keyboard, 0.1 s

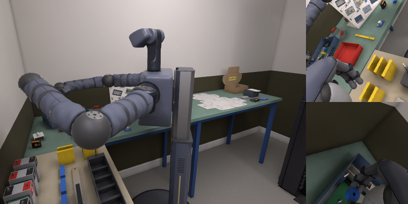R -685 458 1137, -1 100 0, -84 -1 55, 18, tips 16 30 124, 23 64 125, 7 62 125, -10 43 56, -22 42 51. L -376 318 673, 0 100 0, -5 0 -100, 30, tips 16 -24 125, 24 -70 125, 6 -69 126, -10 -40 66, -21 -39 59. Base. Camera 547, 0 31 95, 100 -1 0

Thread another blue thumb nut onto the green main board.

R> f5 x15
